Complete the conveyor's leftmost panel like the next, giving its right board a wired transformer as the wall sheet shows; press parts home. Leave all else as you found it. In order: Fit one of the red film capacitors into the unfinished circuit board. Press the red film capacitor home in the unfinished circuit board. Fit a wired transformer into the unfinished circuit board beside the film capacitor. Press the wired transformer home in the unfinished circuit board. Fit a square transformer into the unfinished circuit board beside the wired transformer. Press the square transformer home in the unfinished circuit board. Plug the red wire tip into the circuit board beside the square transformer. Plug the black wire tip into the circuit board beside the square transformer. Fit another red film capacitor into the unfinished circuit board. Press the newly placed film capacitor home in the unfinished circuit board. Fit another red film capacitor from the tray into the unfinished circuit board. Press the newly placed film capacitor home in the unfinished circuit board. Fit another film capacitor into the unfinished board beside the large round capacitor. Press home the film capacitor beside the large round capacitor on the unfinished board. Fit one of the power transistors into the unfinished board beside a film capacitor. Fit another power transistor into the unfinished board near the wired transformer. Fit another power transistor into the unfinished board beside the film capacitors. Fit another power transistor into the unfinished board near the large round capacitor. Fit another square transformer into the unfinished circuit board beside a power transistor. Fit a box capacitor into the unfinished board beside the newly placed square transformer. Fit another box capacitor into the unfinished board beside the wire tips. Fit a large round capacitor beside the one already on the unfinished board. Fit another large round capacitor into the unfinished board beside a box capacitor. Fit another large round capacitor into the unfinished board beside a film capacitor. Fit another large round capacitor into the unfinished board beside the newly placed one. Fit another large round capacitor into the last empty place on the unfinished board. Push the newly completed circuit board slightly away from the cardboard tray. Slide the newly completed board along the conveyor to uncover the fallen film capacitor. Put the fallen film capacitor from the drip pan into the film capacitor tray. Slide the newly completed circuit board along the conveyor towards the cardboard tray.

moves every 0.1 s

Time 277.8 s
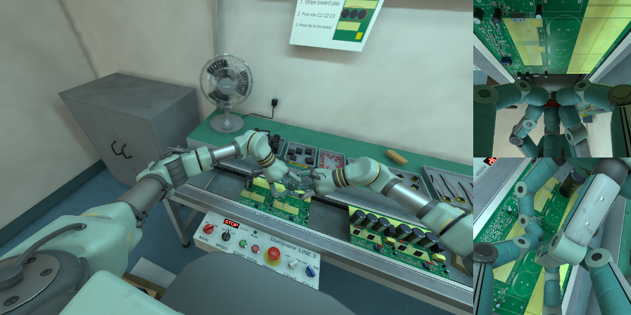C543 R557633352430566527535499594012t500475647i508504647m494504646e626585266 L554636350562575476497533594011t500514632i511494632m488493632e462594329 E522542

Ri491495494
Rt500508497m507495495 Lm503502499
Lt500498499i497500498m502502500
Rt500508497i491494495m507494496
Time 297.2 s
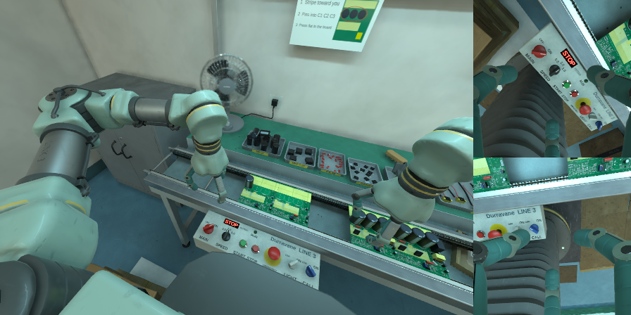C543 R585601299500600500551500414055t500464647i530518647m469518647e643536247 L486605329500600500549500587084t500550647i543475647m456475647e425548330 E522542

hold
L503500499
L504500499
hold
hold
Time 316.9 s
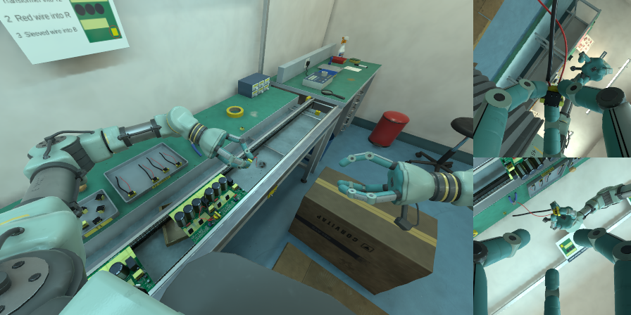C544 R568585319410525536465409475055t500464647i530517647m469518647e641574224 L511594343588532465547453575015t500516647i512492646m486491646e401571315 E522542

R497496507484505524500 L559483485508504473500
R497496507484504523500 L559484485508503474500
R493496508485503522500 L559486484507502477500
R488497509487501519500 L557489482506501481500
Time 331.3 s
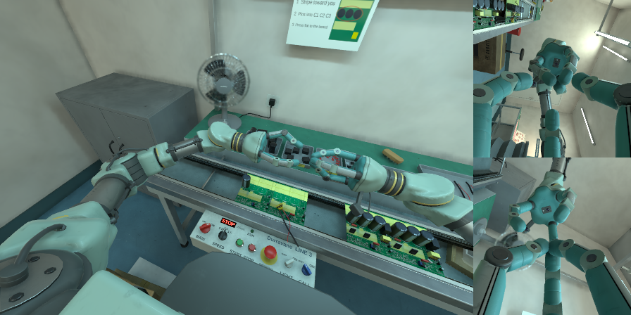C543 R557581334410501544499400500001t500488647i505501647m493505649e642587239 L544584341593499463525429565050t500533647i528483647m472484647e434590326 E522542

Rt500506500
R502502499501500500500t500502499i503504499m499500497
R508502497504500495500t500492499i510507499m491504498 L495501501
R516502494509500490500t500483499i516510499m484509498 L486501505t500497500i497502500m503501500
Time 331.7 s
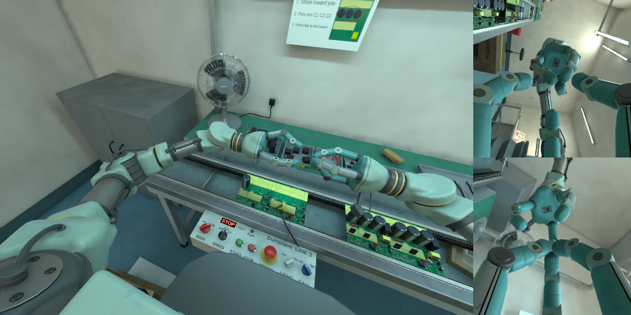C543 R558581334410503544496400497008t500487647i510505646m490506647e643587239 L543584341593499463525429565050t500533647i528483647m472484647e434590326 E522542

R515504495515499483500t500476500i522513500m478513500 L479502507500500502500t500494500i495503500m505503500
R508508498519497478500t500481500i518511500m482511500 L478504506499500503500
R501510502522496475500i512507500 L482506504496499506500t500498499i498502499m503501499
R499512504522495474500 L488508502494498509500t500495498i493504497m507504497
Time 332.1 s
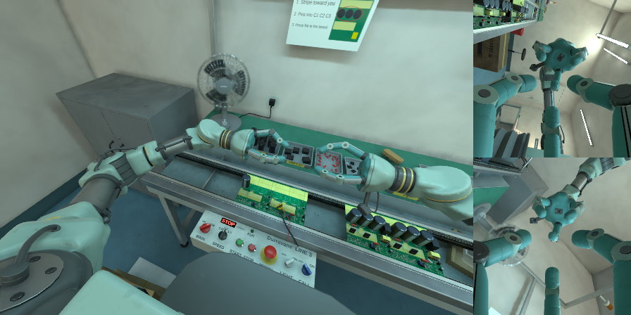C543 R560584333411516543469409472053t500465647i529517646m471517647e645582238 L535586344593502464528432568039t500528646i524486646m476486647e428588325 E522542

R498512504522494475500m498501500 L493509499492498512500t500498499i498501499m502501499
R499511504521492475500 L495510498492498513500t500495499i494503498m505503498
R499511504521491475500 L496511497492497514500t500494499i493504498m507504498
R499511504521490474500 L496511497492496514500t500493498i491505497m509505497
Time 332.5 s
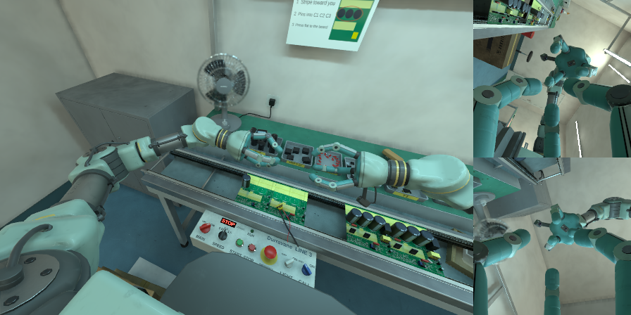C543 R559588335415533542448434445055t500465647i531518646m470518647e645576242 L532589344593513467535444575025t500521645i517490644m483490644e424584325 E522542

R498511503521489475500 L497510497492496513500t500503501i504498502m496498502
R498511503520487475500 L496511498492496513500t500506502
R498511504519486476500 L496511497492496513500
R498511504518485476500 L496511497492496513500
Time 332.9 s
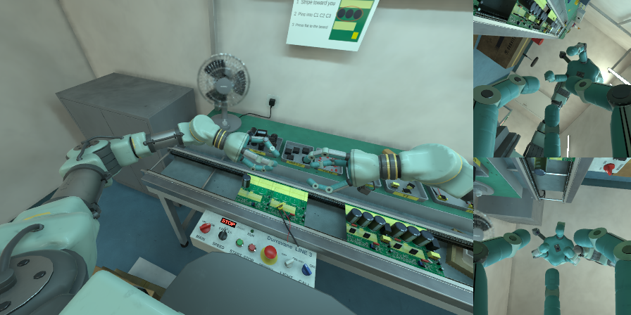C543 R557592336422549539443470423055t500465647i531518646m470518647e644570247 L530593344592524469538459583034t500526646i522488646m478487646e421578325 E522542

R498511504518484476500 L496511497492495513500
R498510503518482476500 L497511497492494512500
R498510504517481477500 L497511497492494512500
R498510504516480478500 L496511497492494513500
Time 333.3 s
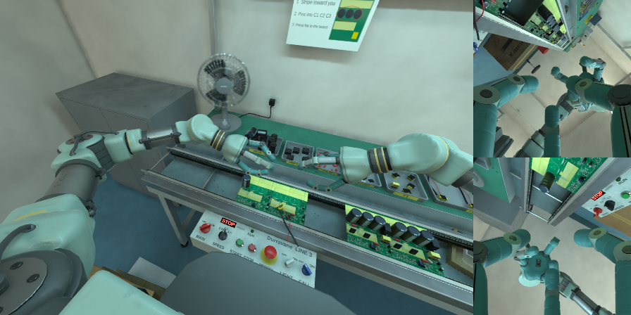C543 R556595337429561535456501410055t500465647i531518646m470518647e642563253 L528597344590533473537471588036t500526647i522487646m478487646e419574325 E522542

R497511504515480478500 L496510497492494513500
R497510503515479478500 L497511497492493512500
R497511503514477478500 L497511497492493512500
R497510503513476479500 L497511496492493512500
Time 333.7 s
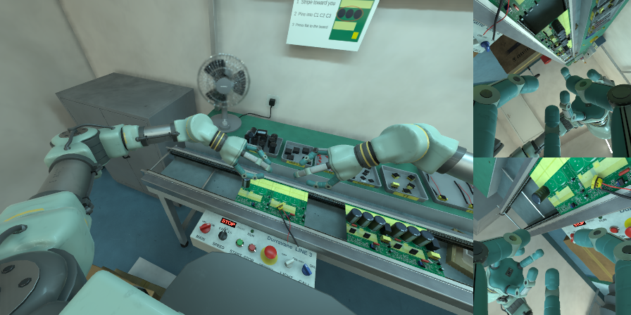C543 R555599339441575529491530405055t500465647i531518646m470518647e638557259 L525601344586545476532488594036t500526647i522487646m478487646e418569325 E522542

R497510504511475479500 L496511497493492512500
R498510504511475480500 L497511497493492512500
R497511503510474480500 L497510497493492512500
R497511503509474481500 L497511496493492512500
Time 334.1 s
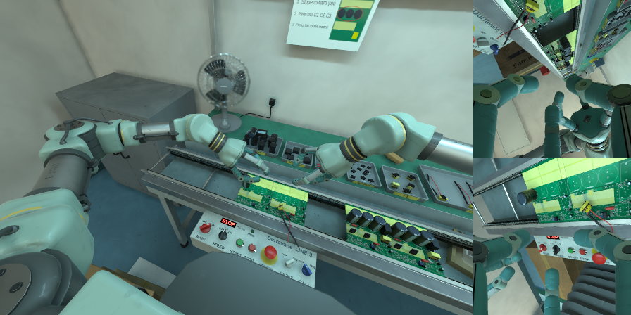C543 R553603340454585523531540414055t500465647i531518646m470518647e633551266 L523605343581555480523501597036t500526647i522487646m478487646e418565325 E522542

R497510503508473481500 L497511496493491511500
R497510503507473482500 L497511496493491511500
R498508502504480487500 L498508497495493508500
R500504501502489494500 L501504497497496505500
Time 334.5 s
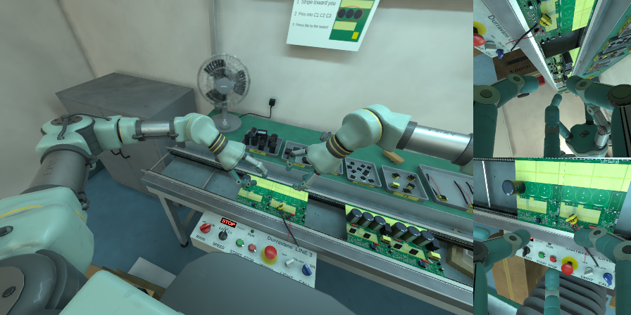C543 R552606341465592518562537431055t500465647i531518646m470518647e626545273 L521608343577562483513510599036t500526647i522487646m478487646e418562326 E522542

R502502499
L503501497
hold
R501501499500500500500
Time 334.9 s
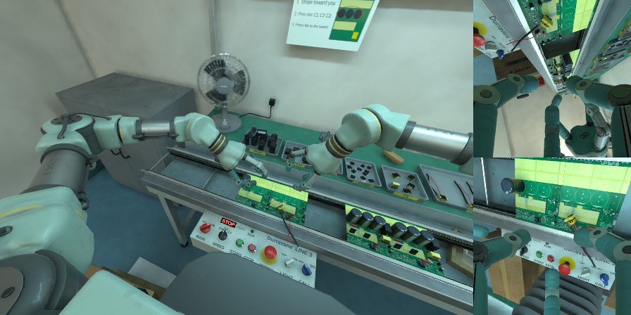C543 R552606341465592518563537432055t500465647i531518646m470518647e625545273 L521608343576563483513511599036t500526647i522487646m478487646e418561326 E522542

R500504501501492495500 L500504497498496504500
R498508502502481489500 L499508497496493507500
R497510503503473485500 L498510496494490510500
R497511503502470484500 L497512496493489511500
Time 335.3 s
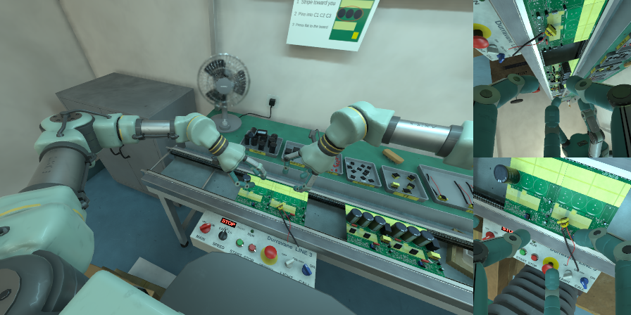C543 R551609342472595514579530447055t500465647i531518646m470518647e620543277 L520610343573567486505515599036t500526647i522487646m478487646e418560326 E522542

R497511503501469484500 L497511496493489511500
R497511503500469485500 L496511496494489510500
R497511503499469486500 L497511496495489510500e483495491
R498512502498469486500 L496511496495489510500
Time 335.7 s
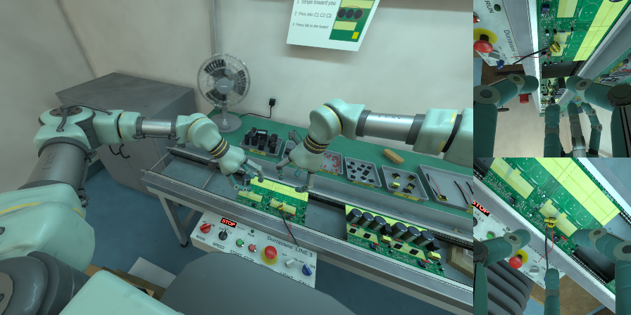C543 R550612344487599506598513483055t500465647i531518646m470518647e610539283 L518614343566574490490522597036t500526647i522487646m478487646e420557327 E522542

R498517502497472488500 L497511496495488510500
R499524501497477491500 L497511496495488510500
R500535500498485494500 L497511496495488510500
R501542499 L497511496496488509500
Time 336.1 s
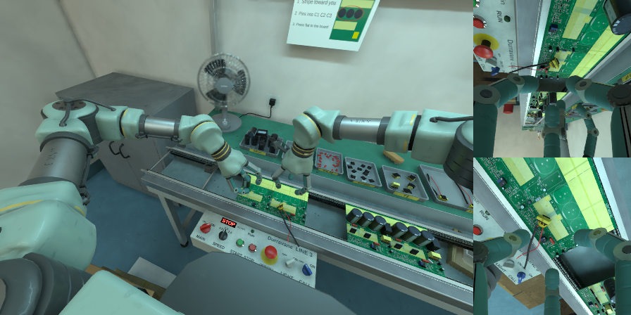C543 R549622345500600500599500514055t500465647i531518646m470518647e601540289 L515618343557582495470526592036t500526647i522487646m478487646e422553328 E522542

R502540499 L498509497497489508500
R502532498 L498508496498492506500
R502519498 L500505497499495504500
R502510498
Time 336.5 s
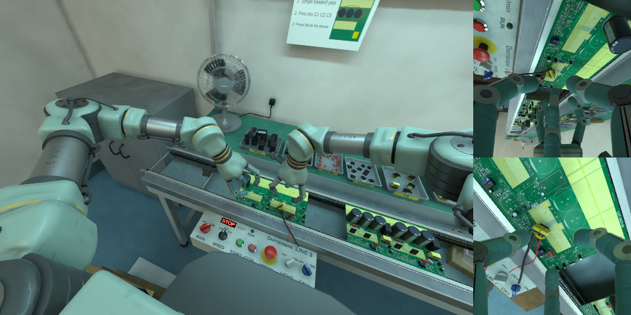C543 R549632345500600500599500515055t500465647i531518646m470518647e599548290 L514620343552586499460525588036t500526647i522487646m478487646e423553329 E522542

R502503498
hold
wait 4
L503502496
hold
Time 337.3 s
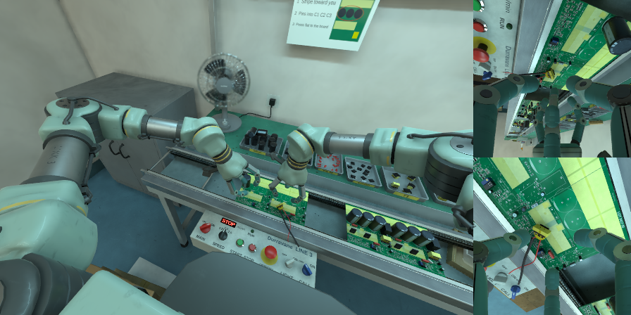C543 R549633345500600501599500515055t500465647i531518646m470518647e599548290 L514620343552586499459525588036t500526647i522487646m478487646e424553329 E522542

hold
hold
R500505495503497494500t500501500i499500500m501500500 L498501498
R497509492507493488500 L494500498
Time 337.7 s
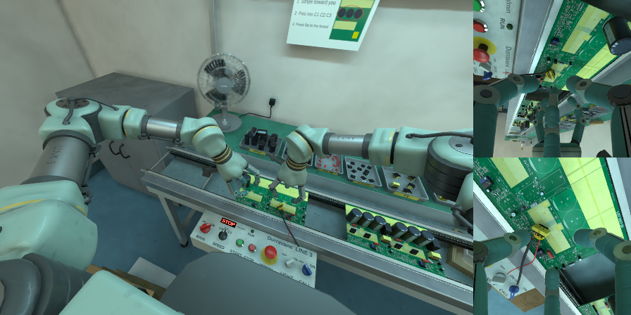C543 R549633344504600502599496517054t500465647i531518646m470518647e598548290 L513620343552586499459525588036t500526647i522487646m478487646e423553329 E522542

R494512489509491483500 L491500499
R494512490510490482500 L491499499
R495513490509491482500 L492500500
R497514492507492484500 L493499500
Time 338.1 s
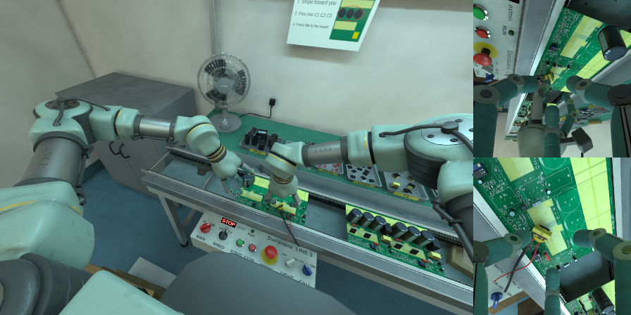C543 R547637341524596516592472527053t500465647i530518646m470518647e590544293 L509620343552586499459525588036t500526647i522487646m478487646e420553327 E522542

R502517496504495489500 L493500500
R506518499e465523510 L493500499
R507513500 L496500498
R505507499
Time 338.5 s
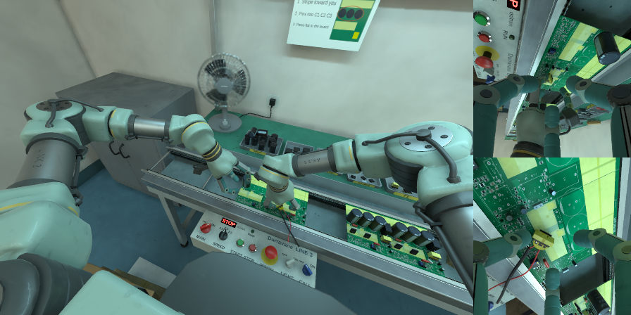C543 R548643341530593519589465529053t500465647i530518646m470518647e586548295 L506619344552586499459525588036t500526647i522487646m478487646e417552325 E522542

L502501497
hold
hold
R503504499501500500500
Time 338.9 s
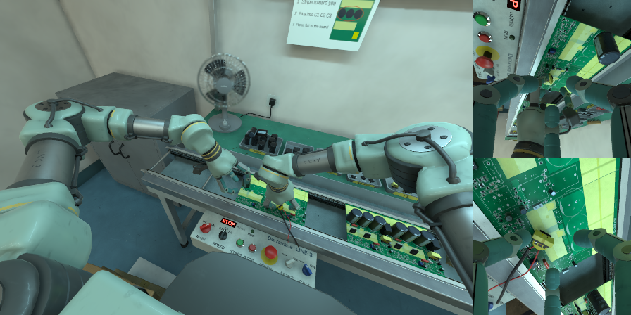C543 R547643342530594519589466529053t500465647i530518646m470518647e586548295 L506619344552586499459525588036t500526647i522487646m478487646e417552325 E522542

R504507499501500501500
R506509499
R505509500
R505508500
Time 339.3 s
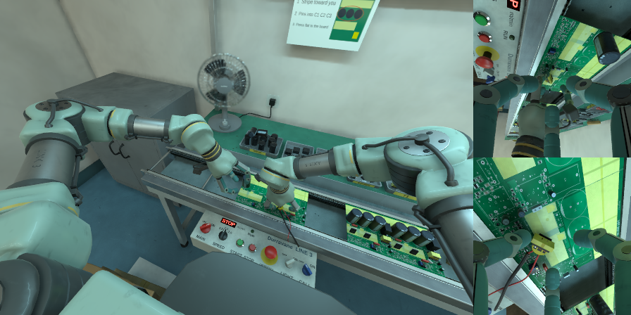C543 R548645342529594519590466528053t500465647i530518646m470518647e587550295 L506619344552586499459525588036t500526647i522487646m478487646e417552325 E522542

R504507500500500500500
hold
hold
hold
Rt500504500i497498500m503497500
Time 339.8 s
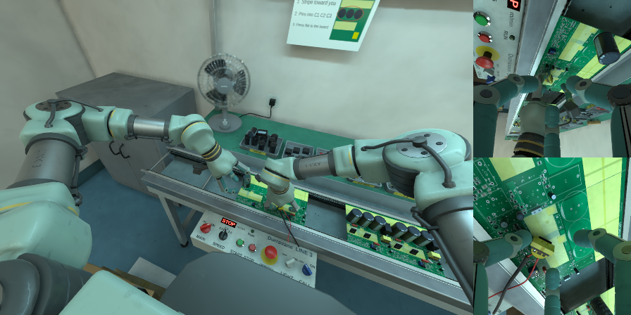C543 R548646342529594519590467529053t500466647i530518646m470518647e587551295 L506619344552586499459525588036t500526647i522487646m478487646e417552325 E522542

Rt500505500i496497500m504497500
R503502498t500505500m504497500
Rt500503500i496497500m504498500
Rt500504499i496498499m504497499
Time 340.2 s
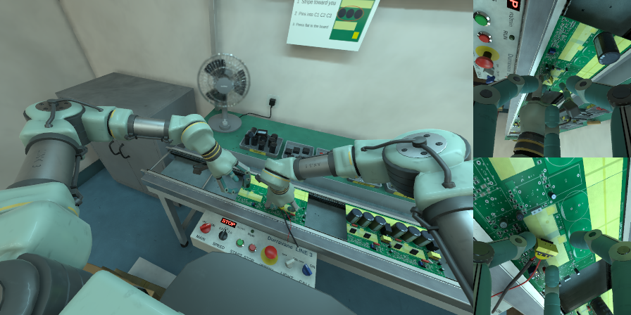C543 R549647342529594519590467528044t500471647i527515646m474515647e587551295 L506619344552586499459525588036t500526647i522487646m478487646e417552325 E522542

Rt500501500i498499500m501499500
hold
hold
hold
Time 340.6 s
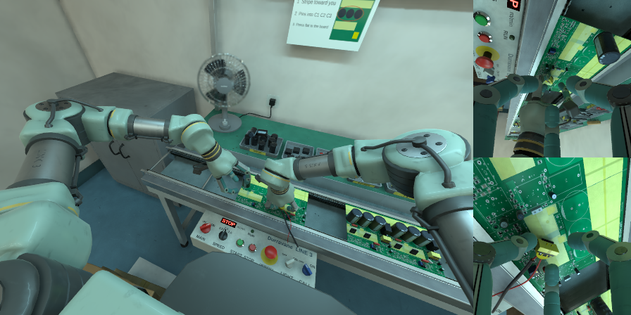C543 R549646342529594519590467528039t500473646i524514646m476514646e587551295 L506619344552586499459525588036t500526647i522487646m478487646e417552325 E522542

hold
R503501499
hold
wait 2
R504501499499501503500t500492500i506504500m494504500 L504502497499503500500t500508500i508495500m492496500
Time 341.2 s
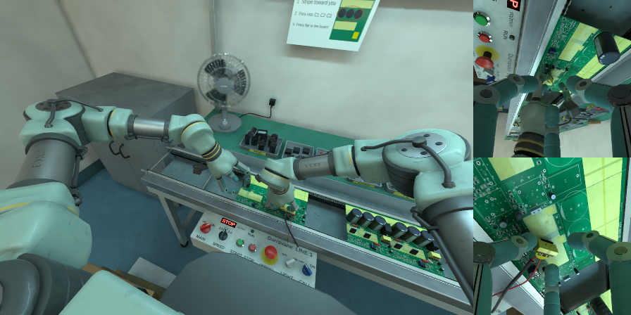C543 R549646342529594519590467529040t500472647i524514646m476514646e587551295 L506619344552586499460525588036t500526647i522487646m478487646e417552325 E522542

R505501499497501506500 L506502497498505499500t500517500i515491500m485491500
R506502500496501507500t500494500 L507503498498506499500t500524500i521488500m479488500
R506502500495501507500 L507503497498506499500t500527500i524486500m476486500
R505502500495501507500i501500500 L507503497498506499500t500527500i525486500m475486500
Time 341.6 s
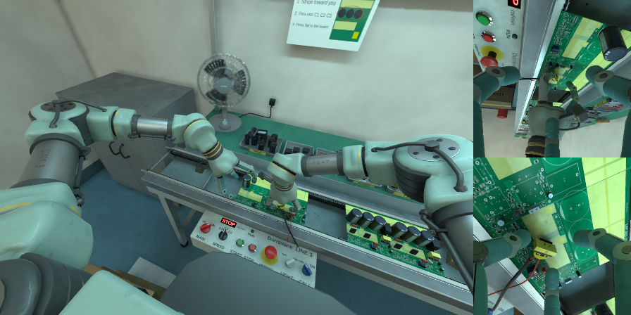C543 R549647343520597513593477529054t500465647i530518646m470517647e591553294 L508620344553585493467528590089t500554647i545474647m455474647e418553326 E522542

R505502500495501508500 L506503497498506499500t500527500i525485500m475485500
R505503499496501508500 L506503497498506499500t500524499i522487499m478487499
R506502499496501508500 L506503497498506498500t500515499
R506502499495501507500 L507503497498506498500t500508499
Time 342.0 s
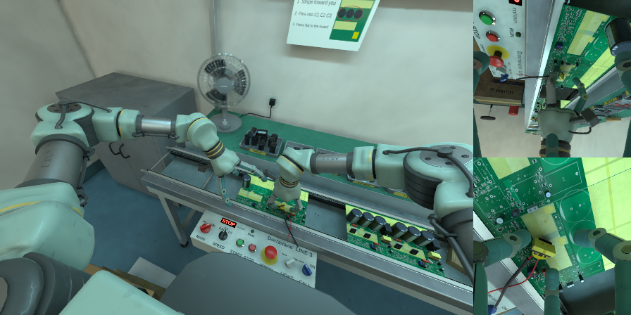C543 R550647343510599507595488528054t500465647i530517646m470517647e596555292 L509620344554583487474531592142t500581646i570459646m430460646e420554327 E522542

R505502499495501508500 L507503498499506498500m498499500
R505503499495501508500 L506503498499506499500
R505502499496501507500 L506502498499506499500
R504502499497500504500 L506502497498506498500
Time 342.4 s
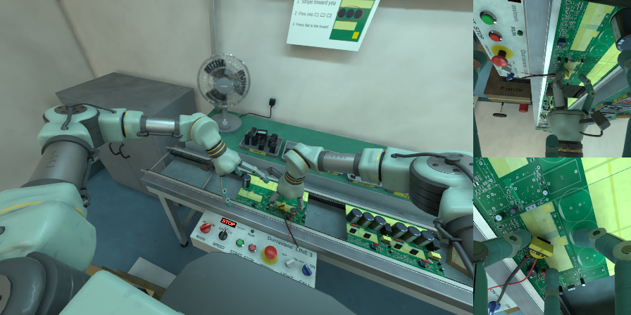C543 R551647343501600501596499528054t500465647i530517646m470517647e599559290 L511621344555581482482533593142t500583646i571459646m429459647e421556328 E522542

L507503498498506498500
L506504497498506498500
R502501498500500500500 L506503498498506498500
L506502497499506498500
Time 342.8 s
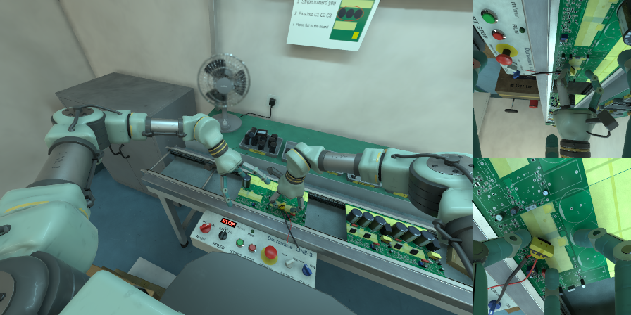C543 R551647343500600500596500528054t500465647i530517646m470517647e599559290 L512622343556579475491536593142t500582646i571459646m429459647e423558329 E522542

L506502498499505498500
L506503497499505498500
L506503498498505498500
L506503498498506498500
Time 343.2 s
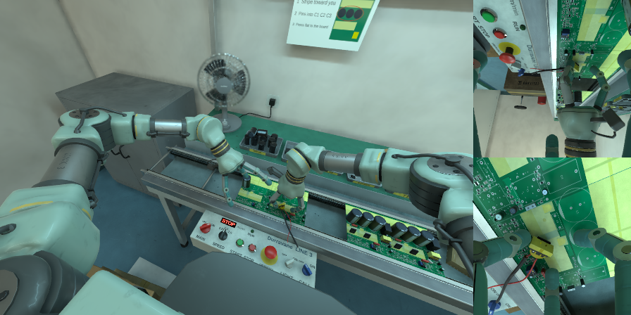C543 R551648343500600500596500528054t500465647i530517646m470517647e599559290 L514622343557577471498537593142t500582646i571459646m429459647e425560329 E522542

L506503498498506498500
L506503498499506497500
L507503498499505497500
L506503498499505497500
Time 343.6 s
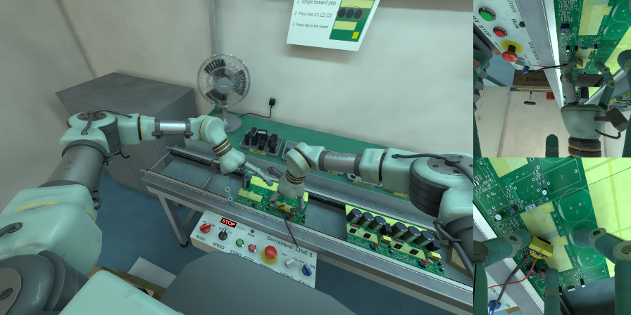C543 R551648343500600500596500528054t500465647i530517646m470517647e599559290 L516623343557574464507539592142t500582646i571459646m429459647e428562330 E522542

L506503497498506498500
L506503498499506498500
L506502498499506498500
L506503498499505497500
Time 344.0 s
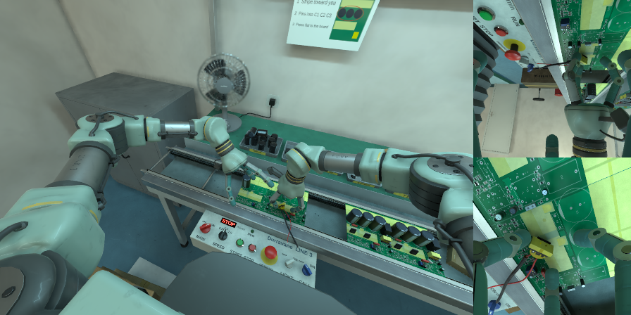C543 R551648343500600500596500528054t500465647i530517646m470517647e599559290 L517623343557571459514540590142t500582646i571459646m429459647e431563331 E522542

L506503497498505497500
L506503497498505497500
L506503498498505497500
L506503498499505497500
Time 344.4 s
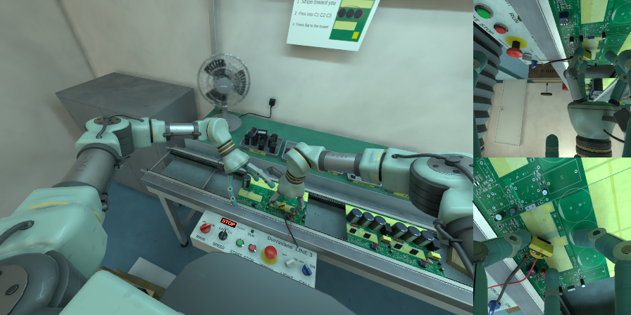C543 R551647343500600500596500528054t500465647i530517646m470517647e599559290 L519624343557567453523542588142t500582646i571459646m429459647e433566332 E522542

L506503498499505497500
L505503498499505497500
L505503498499505497500
L505502497499505498500
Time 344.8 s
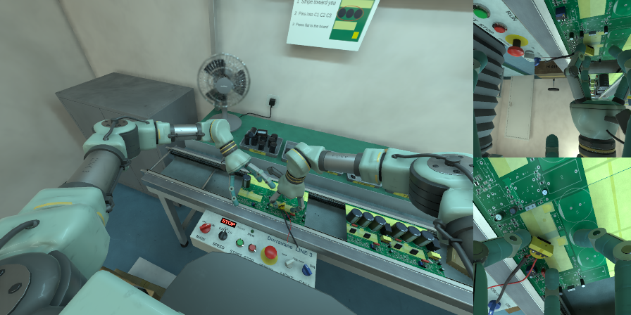C543 R551647343500600500596500528054t500465647i530517646m470517647e599559290 L520625343557564449529542586142t500582646i571459646m429459647e436568333 E522542

L506503496499504498500
L512507489
L520512481e496509497
L526515475
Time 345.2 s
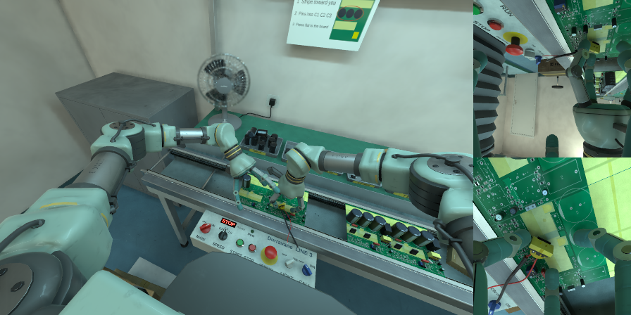C543 R551648343500600500596500528054t500465647i530517646m470517647e599559290 L525627338557563446533542584142t500582646i571459646m429459647e439570333 E522542

L527516475
L524515477
L521513481
L516510484
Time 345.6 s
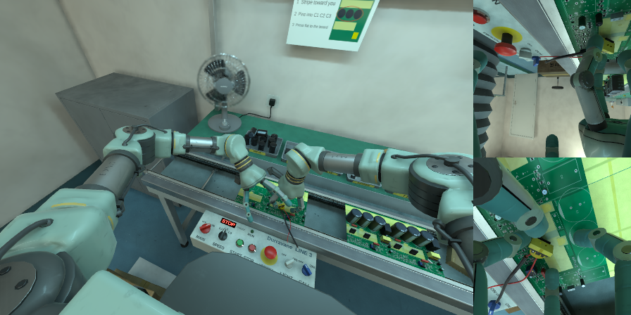C543 R551648343500600500596500528054t500465647i530517646m470517647e599559290 L534632331557563446533542584142t500582646i571459646m429459647e445574334 E522542

L513508487
L511507488
L512507489
L512507489
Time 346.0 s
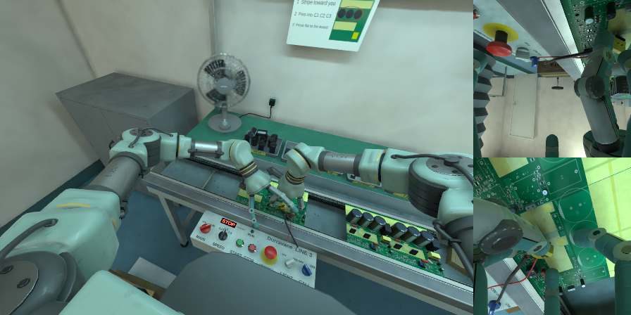C543 R551648343500600500596500528054t500465647i530517646m470517647e599559290 L538635327557563447533542584142t500582646i571459646m429459647e448576334 E522542

L511507490
L507504492
L504502495
hold
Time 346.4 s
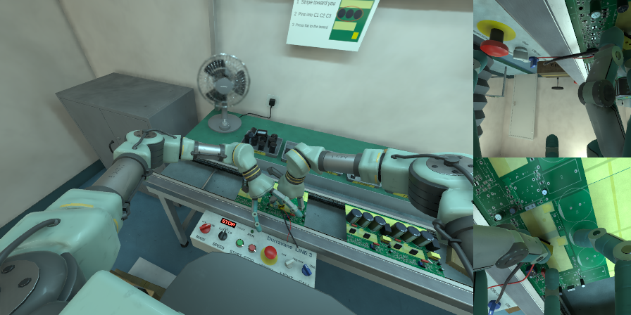C543 R551648343500600500596500528054t500465647i530517646m470517647e599559290 L540636325557563447533542584142t500582646i571459646m429459647e449577334 E522542

hold
hold
hold
hold
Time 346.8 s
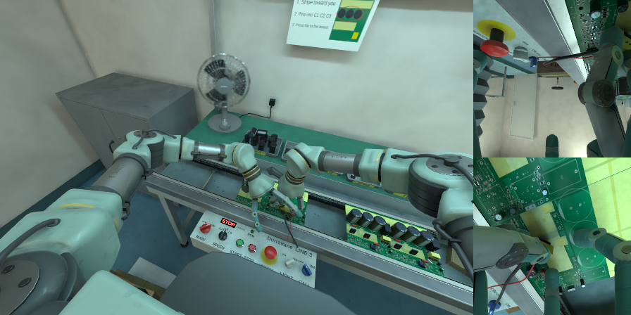C543 R551648343500600500596500528054t500465647i530517646m470517647e599559290 L540636325557563447533542584142t500582646i571459646m429459647e450577334 E522542

L501503498
L501504498
L501505498
L501505498t500499501
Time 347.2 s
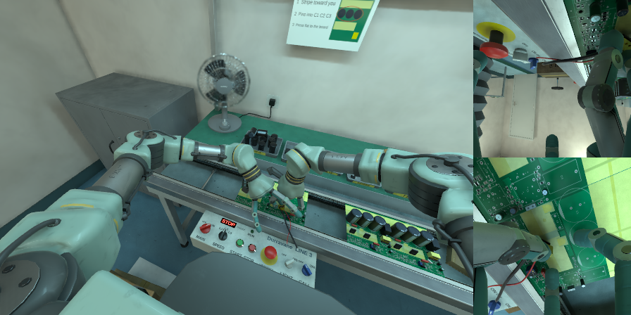C543 R551648343500600500596500528054t500465647i530517646m470517647e599559290 L540637326557563447533542585142t500583646i571459646m429459647e450577334 E522542

L501505498
L501504498
hold
hold
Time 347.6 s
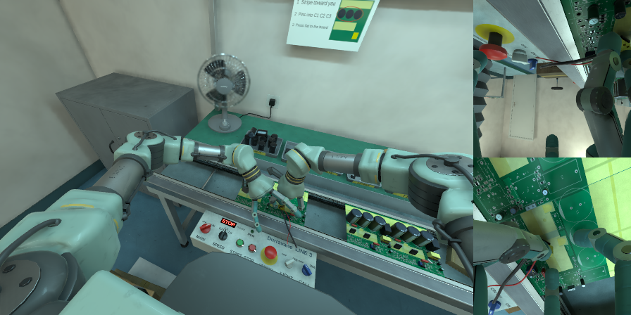C543 R551648343500600500596500528054t500465647i530517646m470517647e599559291 L540637326557563447533541585142t500582647i571459646m429459647e450578334 E522542

hold
hold
hold
R502502497500503500500
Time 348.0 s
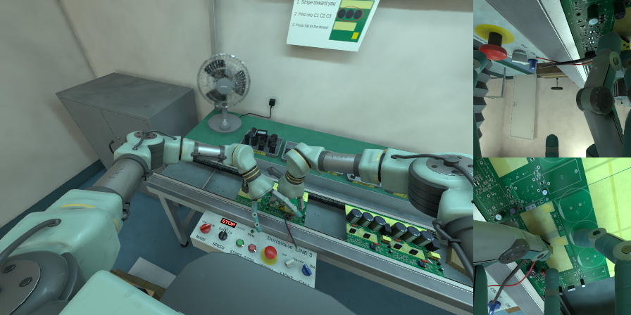C543 R551648343500600500596500528054t500465647i530517646m470517647e599559290 L540637326557563447533541585142t500581647i571459646m429459647e450578334 E522542

R503502496500505500500t500504500i497498500m503498500
R503502496t500505500i496498500m504498500 Lt500501499
Rt500505500i496498500m504498500
Rt500499500i496498500m504498500
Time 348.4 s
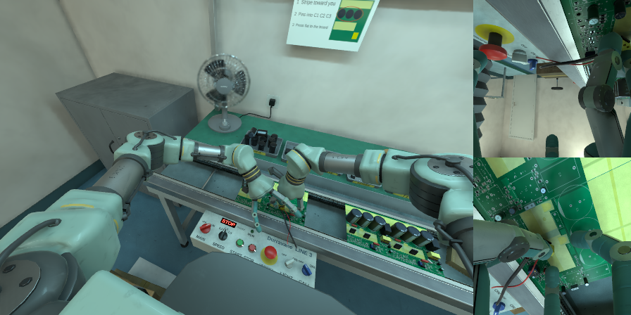C543 R551648343499600500597501524046t500468647i527515646m473516647e599560290 L540637326557563447533541585142t500582646i571459646m429459647e450578334 E522542

Rt500499500i496498500m504498500
Ri496498500m504497500
Ri496498500m504497500
Ri496498500m504497500 Lt500501500
